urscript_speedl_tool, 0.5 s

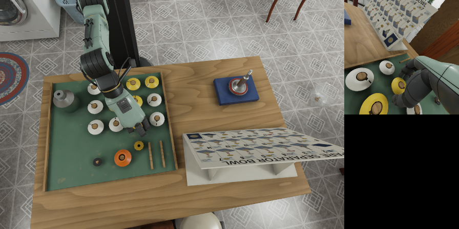R -93 671 221, 0 100 0, 58 0 -82, 58, tips 19 18 149, 31 95 150, 8 95 150, -13 48 80. Base. Camera 707, 6 94 35, 100 -6 0

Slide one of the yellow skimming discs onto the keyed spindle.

speedl(in_tool([0.000, 0.000, 0.001, 0.00, 0.00, 0.00]), a=5)
rq_move(177)
set_thumb([0.002, 0.025, -0.005])
set_index([-0.002, -0.011, -0.002])
set_middle([0.000, -0.012, -0.003])
set_ring([0.000, 0.000, -0.006])
set_base([0.000, 0.000, 0.000])
